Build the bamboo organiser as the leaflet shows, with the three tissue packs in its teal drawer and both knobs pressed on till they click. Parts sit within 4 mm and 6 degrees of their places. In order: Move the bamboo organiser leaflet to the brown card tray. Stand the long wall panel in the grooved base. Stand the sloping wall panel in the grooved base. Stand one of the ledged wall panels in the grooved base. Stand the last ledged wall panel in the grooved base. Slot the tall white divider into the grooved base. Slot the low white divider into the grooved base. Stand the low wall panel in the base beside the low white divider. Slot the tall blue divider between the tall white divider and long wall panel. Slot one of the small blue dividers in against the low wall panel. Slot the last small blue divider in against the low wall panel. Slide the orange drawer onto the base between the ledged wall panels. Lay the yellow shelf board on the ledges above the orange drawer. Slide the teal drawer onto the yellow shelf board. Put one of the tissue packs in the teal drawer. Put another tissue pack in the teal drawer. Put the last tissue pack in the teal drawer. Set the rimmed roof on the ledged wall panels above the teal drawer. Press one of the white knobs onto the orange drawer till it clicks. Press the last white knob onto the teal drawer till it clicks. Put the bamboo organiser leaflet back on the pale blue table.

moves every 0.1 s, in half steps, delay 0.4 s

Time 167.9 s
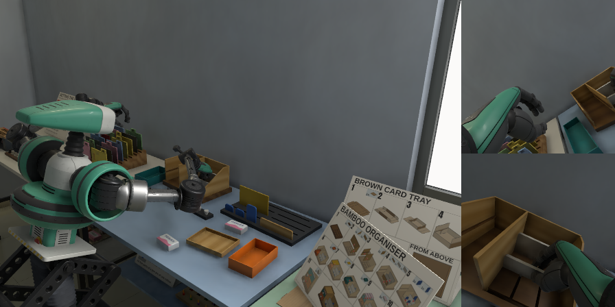C519 R466695701487595527572490569002t515537624i524554626m506554626r490543556l478542551e466661586 L379626711533587538442550435019t515470625i523437626m507436625r490459565l478461560e274638682

Rt500494500i500507500m500507500r500499502l500499501
Rt500496500r500498506l501498505
Rr500499504l500498504
Rm501501500r500497504l501499506
Rr500498504
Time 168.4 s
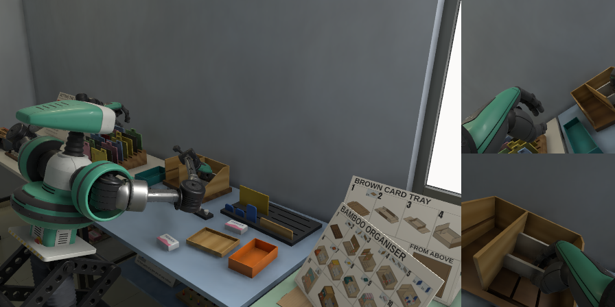C519 R466695701487595527572490569011t515533625i524559626m506559626r490543556l478542551e466661586 L379626711533587538442550435019t515470625i523437626m507436625r490459565l478461560e274638682

Rl501499504
Rl500500502
Rr500501502l500500501
hold
hold
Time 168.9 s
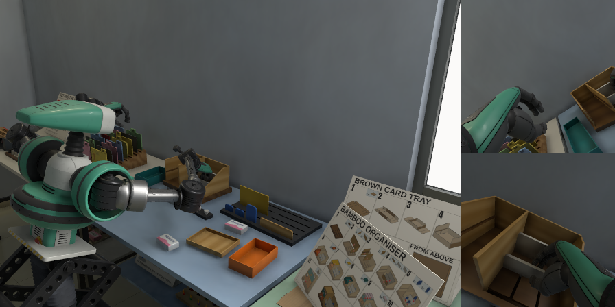C519 R466695701487595527572490569018t515530625i524563626m506563626r490539563l479539558e466661586 L379626711533587538442550435019t515470625i523437626m507436625r490459565l478461560e274638682

R500492500
R500482500
R500462500
R500446497
R507432490e509466497
R516426482
R532434464497500497500
